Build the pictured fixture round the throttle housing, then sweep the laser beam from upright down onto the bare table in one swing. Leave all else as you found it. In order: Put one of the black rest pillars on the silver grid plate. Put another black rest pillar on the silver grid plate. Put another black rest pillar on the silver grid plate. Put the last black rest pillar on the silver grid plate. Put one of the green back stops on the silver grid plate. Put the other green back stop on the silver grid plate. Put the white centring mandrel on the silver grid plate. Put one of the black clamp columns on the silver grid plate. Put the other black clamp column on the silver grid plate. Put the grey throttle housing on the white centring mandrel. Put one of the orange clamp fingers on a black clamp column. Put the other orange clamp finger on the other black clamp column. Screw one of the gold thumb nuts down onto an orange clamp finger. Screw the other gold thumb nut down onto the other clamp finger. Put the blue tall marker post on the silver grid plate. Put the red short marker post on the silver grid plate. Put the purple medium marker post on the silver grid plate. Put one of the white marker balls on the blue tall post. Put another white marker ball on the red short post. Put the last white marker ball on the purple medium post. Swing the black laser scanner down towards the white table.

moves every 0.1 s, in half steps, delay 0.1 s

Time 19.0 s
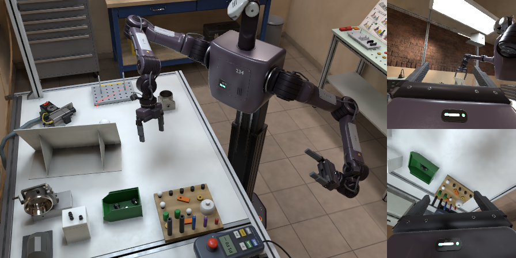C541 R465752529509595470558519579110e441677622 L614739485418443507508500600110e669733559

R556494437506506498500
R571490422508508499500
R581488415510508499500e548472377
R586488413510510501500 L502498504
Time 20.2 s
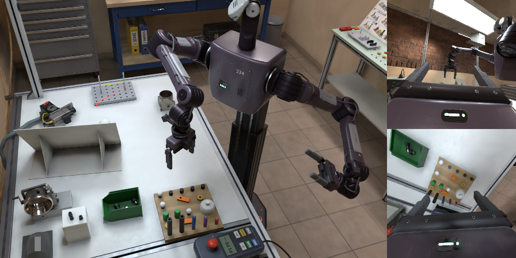C541 R495753497500600500567500574110e473667568 L614739484418443507508500600110e669733559

hold
hold
hold
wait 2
R500500502494500498500
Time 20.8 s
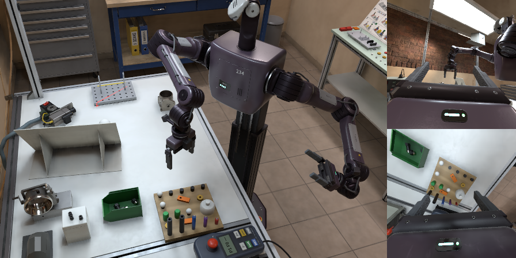C541 R495753496500600500567500574110e474667568 L614739484418443507508500600110e669733559

R502500502488502493500
R510508507483506491500
R521520513481512491500
R544544533490526493500
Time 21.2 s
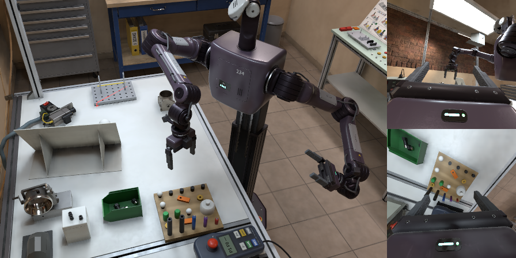C541 R498755497505599488571505571110e465670573 L614739484418443507508500600110e669733559

R567566550504540496500
R577576555512544499500
R573576553512544499500e518542463
R561564548510538499500
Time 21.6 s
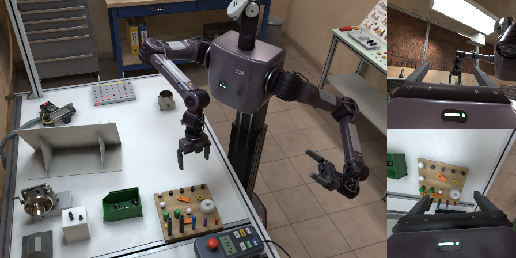C541 R513771508504600492589500545110e465679568 L615739484418443507508500600110e669733559

R546550541508528499460
R528536528508518500460
R513526517506510502460
R505522508506504502500
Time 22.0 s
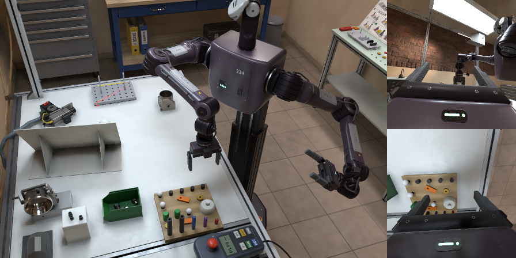C541 R520780514502600498595499531109e468685564 L614739485418443507508500600110e669733559

R502520506504502504500
R500512504502500504460
R498504504500500500460
R498498504500500500462
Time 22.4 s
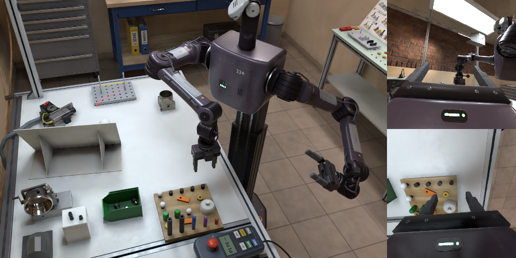C541 R520783514500600500595500530070e470686562 L614739484418443507508500600110e669733559

R500498504
hold
hold
hold
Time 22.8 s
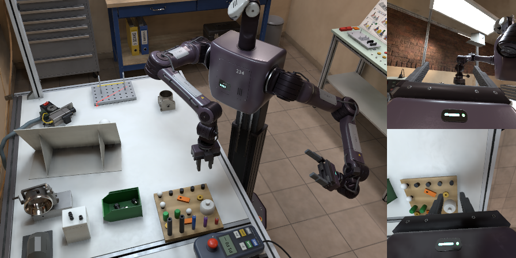C541 R520783514500600500595500530033e470686562 L614739484418443507508500600110e669733559

hold
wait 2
R500522504
R500548504
R500568504
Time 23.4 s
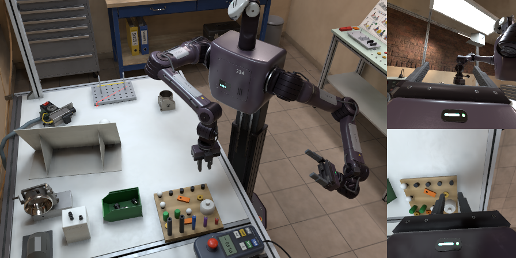C541 R520787514500600500595500530032e471690561 L614739484418443507508500600110e669733559

R500582502e513542485
R498588504e517548485
R498584504e515548487
R500570504
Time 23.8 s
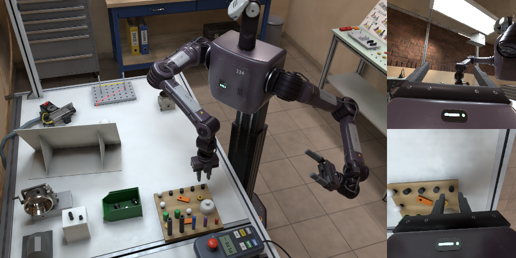C541 R520802514500600500595500530032e473697559 L614739484418443507508500600110e669733559

R500550502
R500528504
hold
hold
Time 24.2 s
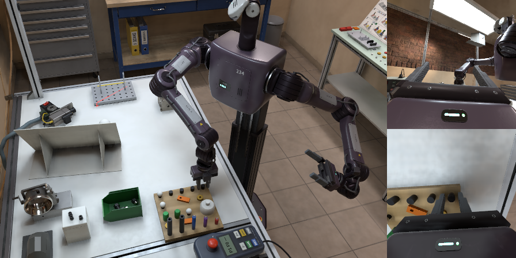C541 R520814514500600500595500530032e475704558 L614739484418443507508500600110e669733559

R500498502500500500477
R500498502
hold
hold
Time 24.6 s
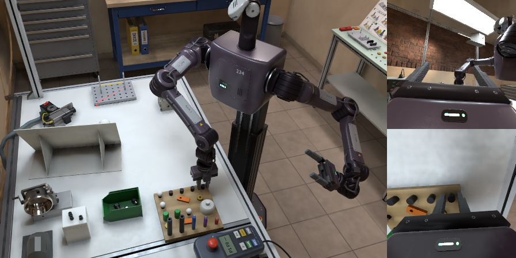C541 R520814514500600500595500530017e475704558 L614739484418443507508500600110e669733559

hold
hold
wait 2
R500478502
R496460506
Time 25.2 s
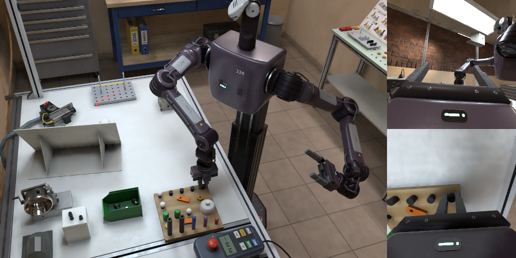C541 R520813514500600500595500530017e475703558 L614739484418443507508500600110e669733559

R473458522
R443464543500502500500e448466537
R414476561500504498500e428466558
R397490574500504498500
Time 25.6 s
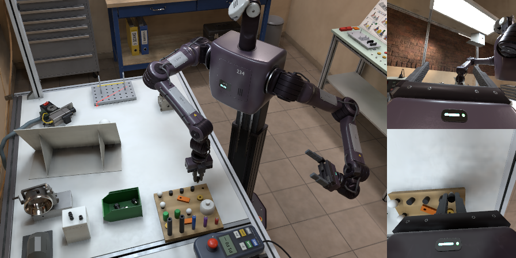C541 R509805522500600500596500528017e463696566 L615739484418443507508500600110e669733559

R391496579500504500500
R391498579500504500500e434482588
R395496576500504500500e440486596
R405496570500504500500e448506599
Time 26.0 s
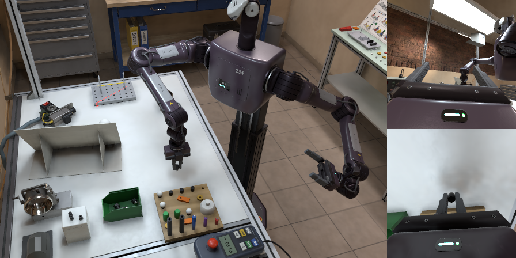C541 R487805537501600500597499526017e450693581 L614739484418443507508500600110e669732559

R426498556502504500500e463514580
R452500537e481510549
R477500517500502502500e493506522
R494498506e498504508
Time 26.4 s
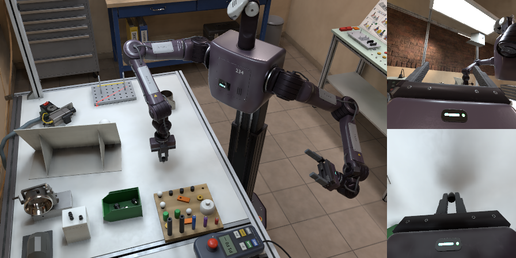C541 R473805547501600500597499523017e441695600 L614739485418443507508500600110e669733559

hold
hold
B500500499
B499501490
